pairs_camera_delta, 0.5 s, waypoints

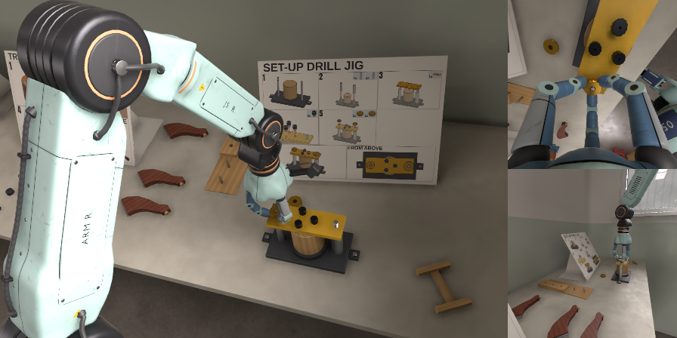R 46 88 950, 18 64 75, -46 73 -51, 21, tips 0 -18 146, 16 9 146, -17 9 146. Base. Camera 904, -17 -64 -75

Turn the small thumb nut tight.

position x=+0 y=-1 z=-1 rotation rx=-2.5 ry=-10.0 rz=-11.9 grip=+9 thumb thumb_x=+0 thumb_y=-6 thumb_z=+0 index index_x=+5 index_y=+3 index_z=+0 middle middle_x=-5 middle_y=+3 middle_z=+0 | base forward=+0 left=+0 turn_left=+0.0
